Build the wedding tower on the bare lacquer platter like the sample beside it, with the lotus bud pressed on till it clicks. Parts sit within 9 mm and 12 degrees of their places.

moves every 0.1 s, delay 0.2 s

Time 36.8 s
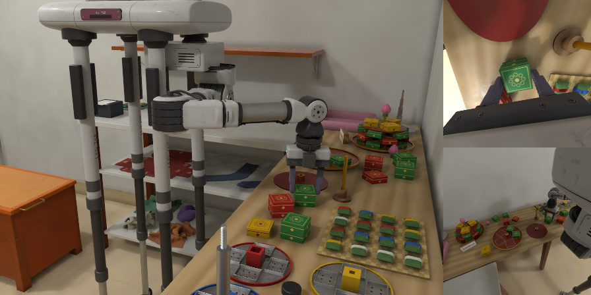C516 R559607504499600500599501488059e471548489

R500500500500500500497
hold
R500498500500500500497
R500489501500500499500
R501479506
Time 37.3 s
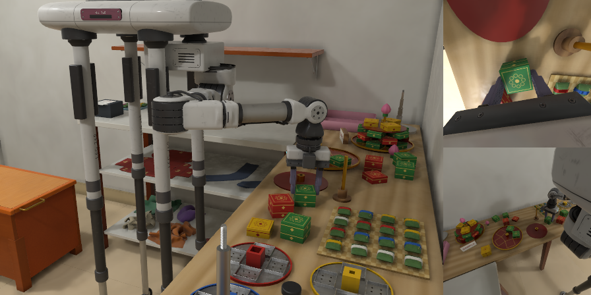C516 R559607504499600500599501488054e471548489

R505477522500502499500
R509481538500504500500
R511487547500505500500
R511490550500505500500
R511491551500505500500
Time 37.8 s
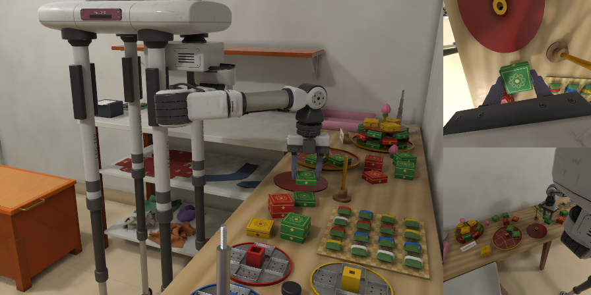C516 R562598516500600500599500485053e478542488

R511493551501505500500
R511494551501504500500
R511495551501504500500e548490502
R511496551500505500500e552490505
R511498552500505500500e554488509
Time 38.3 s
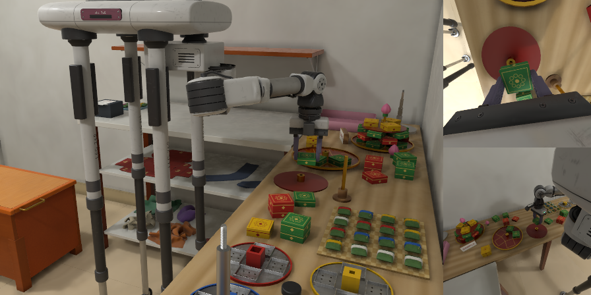C516 R568594540500600500597500477053e496536487

R511499552501505499500
R511501552501505499500
R511502551501505500500
R511502551501505500500
R511503550500504500500
